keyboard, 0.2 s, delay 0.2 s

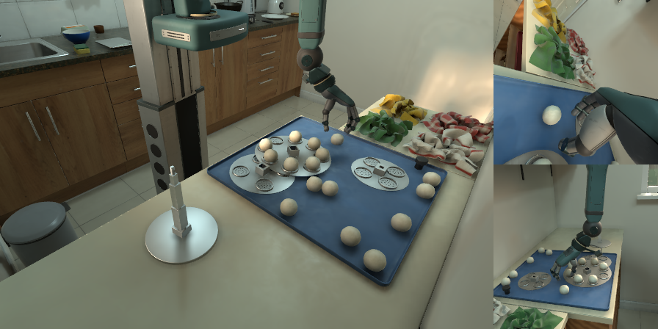R 303 419 792, -1 96 -28, 100 -1 -7, 48, tips 15 15 125, 21 78 125, 4 79 125. Base. Camera 494, 2 59 81, 100 -3 0

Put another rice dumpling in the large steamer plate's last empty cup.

> d4 f6 w4
